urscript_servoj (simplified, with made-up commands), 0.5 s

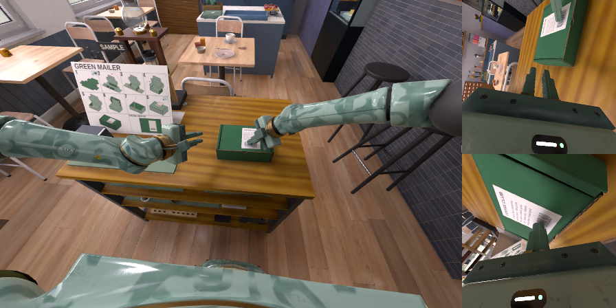R joints 104 20 -129 84 120 -24 111, 568 -32 883, 23 53 -82, -78 -40 -48, 0. L joints 101 58 -125 129 3 -45 37, 500 155 960, 75 -48 -46, -53 -2 -85, 14. Torso joints 318. Base. Head 6 53. Camera 147 7 1346, 60 6 -79, 10 -100 0
right: servoj([1.8216, 0.3554, -2.2437, 1.4721, 2.1017, -0.4147, 1.9381])
right: rq_move(255)
left: servoj([1.7607, 1.0115, -2.1887, 2.2575, 0.0466, -0.7854, 0.6487])
left: rq_move(222)
set_torso([0.318])
set_base([0.000, 0.000, 0.0000])
set_head([0.0988, 0.9195])

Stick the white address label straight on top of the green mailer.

right: servoj([1.8620, 0.3817, -2.2316, 1.5076, 2.1231, -0.4539, 1.9532])
left: servoj([1.7622, 1.0123, -2.1889, 2.2611, 0.0488, -0.7885, 0.6480])
